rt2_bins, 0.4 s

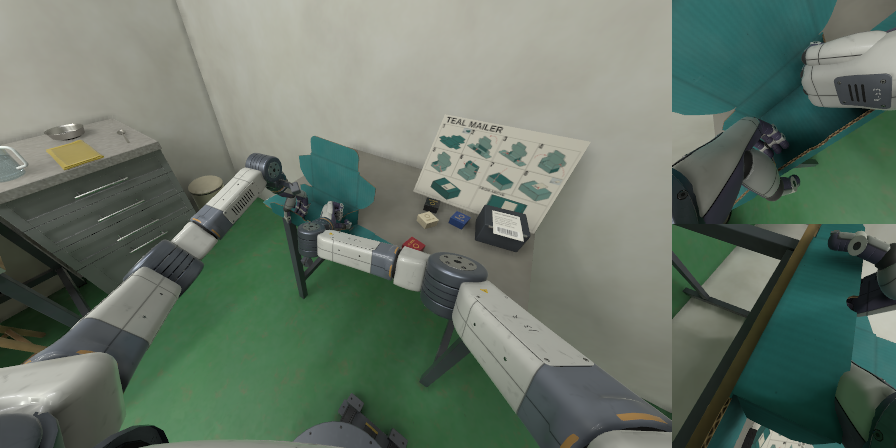R 686 31 836, 53 -75 -39, 81 58 -1, 0, tips 17 36 106, 20 50 107, 7 45 62, -10 43 56, -22 41 51. L 684 210 830, -16 11 -98, -82 53 19, 42, tips 15 -18 125, 21 -75 125, 4 -76 125, -12 -75 122, -28 -77 109. Base. Head 6 44. Camera 127 9 1341, 72 8 -69, 11 -99 0

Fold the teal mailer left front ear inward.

0 128 128 128 128 128 128 255 128 128 128 128 128 128 128 128 128 128 128 128 128 128 128 153 167 139 100 86 131 164 128 126 128 128 131 128 128 130 128 128 131 128 128 131 128 128 128 128 128 128
